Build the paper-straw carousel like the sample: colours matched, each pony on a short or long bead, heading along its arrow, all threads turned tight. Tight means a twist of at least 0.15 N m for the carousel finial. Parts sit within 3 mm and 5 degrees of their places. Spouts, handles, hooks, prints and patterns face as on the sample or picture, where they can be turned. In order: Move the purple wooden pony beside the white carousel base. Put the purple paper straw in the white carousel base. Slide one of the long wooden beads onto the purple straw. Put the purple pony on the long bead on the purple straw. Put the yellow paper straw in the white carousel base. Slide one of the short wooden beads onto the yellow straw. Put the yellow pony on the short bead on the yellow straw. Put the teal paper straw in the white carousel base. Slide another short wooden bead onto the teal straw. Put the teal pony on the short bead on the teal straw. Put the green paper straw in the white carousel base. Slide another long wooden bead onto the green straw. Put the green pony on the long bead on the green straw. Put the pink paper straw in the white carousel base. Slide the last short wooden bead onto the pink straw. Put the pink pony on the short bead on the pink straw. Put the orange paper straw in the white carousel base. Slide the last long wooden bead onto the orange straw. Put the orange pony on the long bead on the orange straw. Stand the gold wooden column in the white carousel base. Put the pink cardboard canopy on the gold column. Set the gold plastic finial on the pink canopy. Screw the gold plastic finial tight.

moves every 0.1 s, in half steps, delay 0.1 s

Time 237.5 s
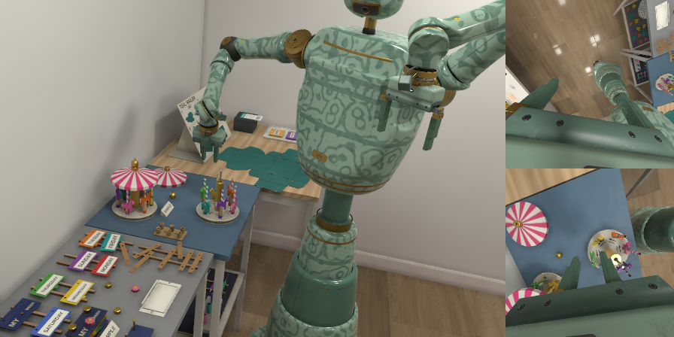C525 R478690667508597523596499471036e490594710 L593592504500600499435500576110e658518530

R445560558497490503500
R450566552497490503500
R453568547499490501500
R465562536499494501500
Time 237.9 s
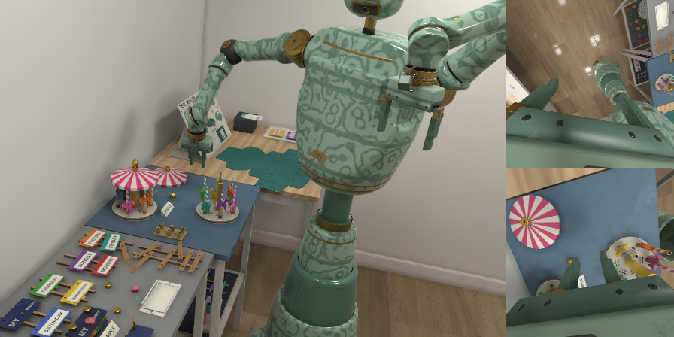C525 R467703679506597522598499479036e491596710 L593592504500600499435500576110e658518530

R480554522499496501500
R490540510
R497524503e495514486
R500512500
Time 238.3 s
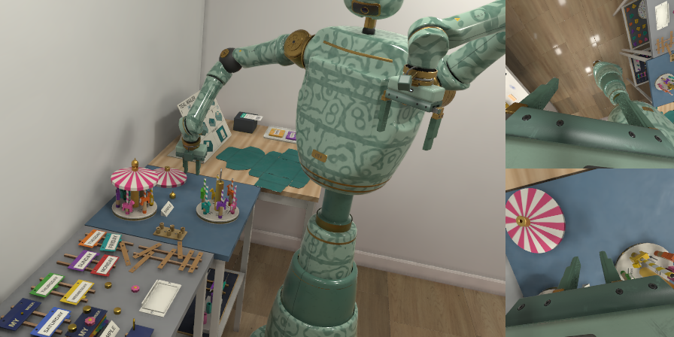C525 R463713683505598521598499481036e491603706 L593592504500600499435500576110e658518530

hold
hold
hold
L500502500
R500498500e498500504 L500506500e500508500
